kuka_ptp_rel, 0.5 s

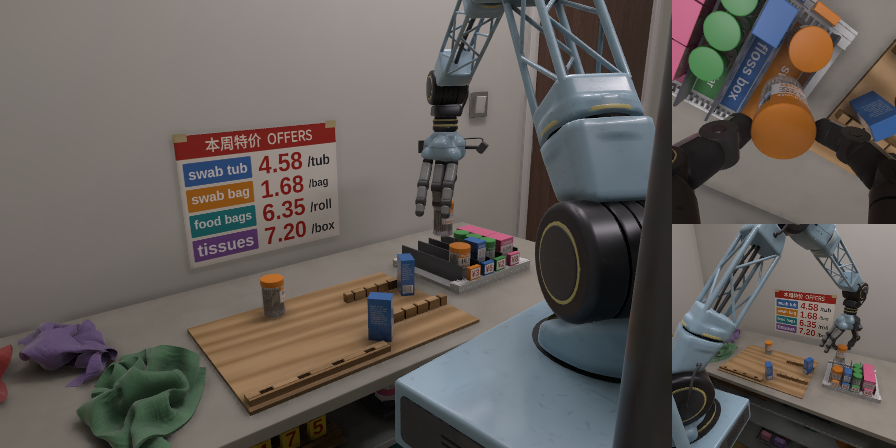R joints 35 32 1 93 1 56 -151, 637 -394 199, 0 2 -100, -44 90 2, 47, tips 0 -37 176, 30 95 176, 0 33 178, -30 97 176. Torso joints 499. Camera -156 552 499, 76 -58 -28, -62 -79 -4

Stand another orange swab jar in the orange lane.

PTP_REL {A1 0.13, A2 1.72, A3 0.06, A4 2.07, A5 0.01, A6 -3.84, A7 0.67}
GRIP(31.8)
